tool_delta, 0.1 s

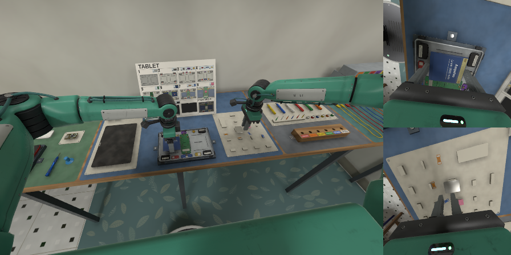R 270 530 493, 0 100 0, -8 0 100, 18. L -96 539 407, -1 100 0, -14 0 99, 90. Base. Camera 573, 0 74 67, 100 0 0

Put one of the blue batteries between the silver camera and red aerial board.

R500500500 L500500502500500500498 B500500500
